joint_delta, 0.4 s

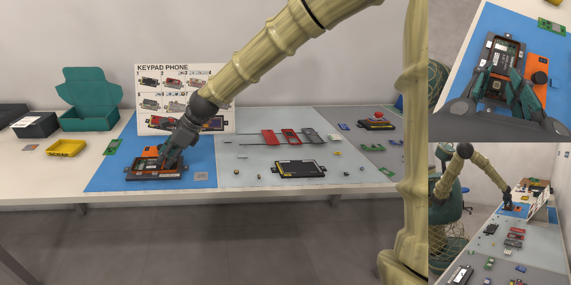R joints 148 18 22 115 15 -26 99, 696 -29 51, 14 56 -81, 97 -25 0, 37. Torso joints 424. Base. Camera 135 -26 470, 79 -24 -56, -29 -96 0

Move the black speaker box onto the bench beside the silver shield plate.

R520516491496477474516494 B500500500
